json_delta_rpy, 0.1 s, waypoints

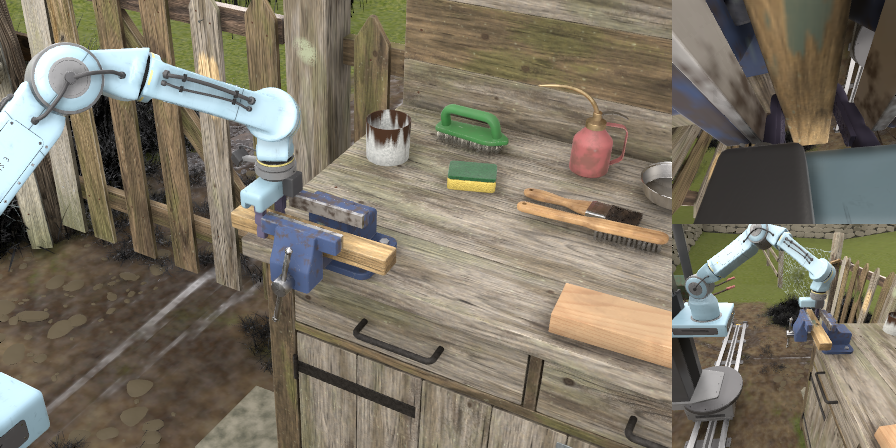R 613 -258 79, -1 0 -100, -100 1 1, 43. Base. Camera -421 -979 890, 72 42 -55, 50 -87 -1

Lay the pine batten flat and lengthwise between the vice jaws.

{"arm": {"position": {"x": 1.5, "y": -0.4, "z": 2.0}, "rotation": {"roll": 0.0, "pitch": 0.1, "yaw": 0.0}, "grip": 0.89}, "base": {"forward": 0.0, "left": -0.6, "turn_left": 0.0}}
